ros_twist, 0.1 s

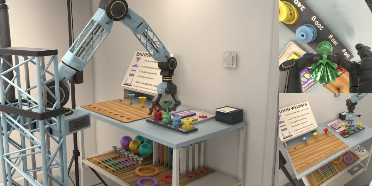R 617 -298 80, 0 0 -100, -46 89 0, 8, tips 0 -19 157, 30 94 176, 0 12 159, -30 95 176. Camera -1037 -1296 584, 79 57 -20, 58 -81 -1

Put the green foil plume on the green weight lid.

twist: {linear: {x: 0.000, y: 0.000, z: 0.000}, angular: {x: 0.00, y: 0.00, z: 0.00}}
gripper: {position: 0.000}
thumb: {thumb_x: 0.000, thumb_y: -0.025, thumb_z: 0.015}
index: {index_x: 0.000, index_y: 0.000, index_z: 0.000}
middle: {middle_x: 0.000, middle_y: 0.036, middle_z: 0.031}
ring: {ring_x: 0.000, ring_y: 0.000, ring_z: 0.000}
